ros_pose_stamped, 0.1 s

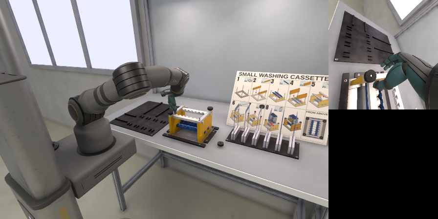R 439 -120 125, 0 0 -100, 68 73 0, 45, tips 9 10 105, 18 68 105, 3 68 105. Base. Camera -281 -596 502, 74 54 -40, 56 -82 -8
pose: {position: {x: 0.4394, y: -0.1204, z: 0.1253}, orientation: {x: 0.365, y: 0.931, z: 0.001, w: 0.000}}
gripper: {position: 0.0452}
thumb: {thumb_x: 0.0093, thumb_y: 0.0102, thumb_z: 0.1046}
index: {index_x: 0.0179, index_y: 0.0683, index_z: 0.1054}
middle: {middle_x: 0.0031, middle_y: 0.0679, middle_z: 0.1053}
base: {forward: 0.0000, left: 0.0000, turn_left: 0.000}

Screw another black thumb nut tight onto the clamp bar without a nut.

pose: {position: {x: 0.4146, y: -0.1252, z: 0.1252}, orientation: {x: 0.365, y: 0.931, z: 0.001, w: 0.001}}
gripper: {position: 0.0467}
thumb: {thumb_x: 0.0123, thumb_y: 0.0093, thumb_z: 0.1046}
index: {index_x: 0.0176, index_y: 0.0692, index_z: 0.1053}
middle: {middle_x: 0.0031, middle_y: 0.0677, middle_z: 0.1053}
base: {forward: -0.0002, left: 0.0001, turn_left: 0.000}
